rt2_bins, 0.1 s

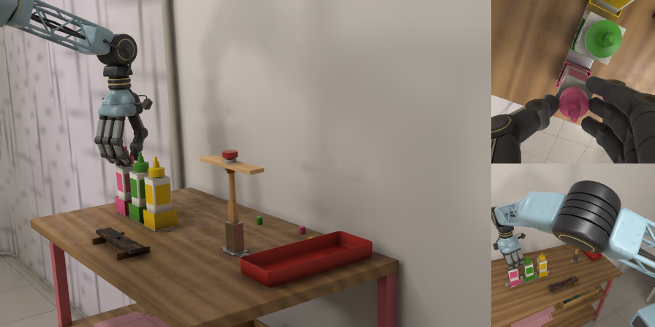R 677 599 163, 0 -1 -100, -89 -47 0, 37, tips 0 -30 176, 30 24 178, 0 30 180, -30 23 177. Camera 165 -1229 516, 42 88 -21, 90 -44 -5

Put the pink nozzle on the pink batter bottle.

0 127 128 128 128 128 128 190 128 127 128 128 128 128 128 129 128 128 128 128
